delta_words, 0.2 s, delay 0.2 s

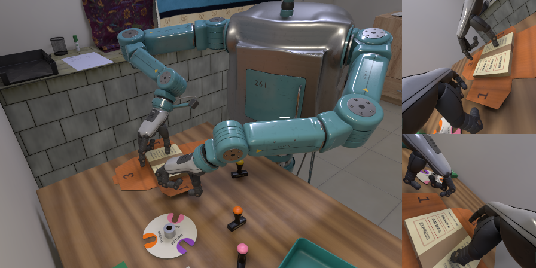R -148 485 658, 1 99 -16, -65 -11 -75, 54, tips 16 -1 124, 15 93 125, 6 44 74. L -72 501 527, -15 99 0, 95 14 -27, 32, tips 16 -14 109, 16 -80 109, 6 -43 74. Base. Camera 1339, -1 53 85, 100 3 0

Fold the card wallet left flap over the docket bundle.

R left 2 down 12 tipnear 1 tipleft 1 close 15t501509501i500500499m500500500 L left 9 down 12 away 27 cw 8 tipleft 2 open 2t500501501i500499502m500500500 B500500500
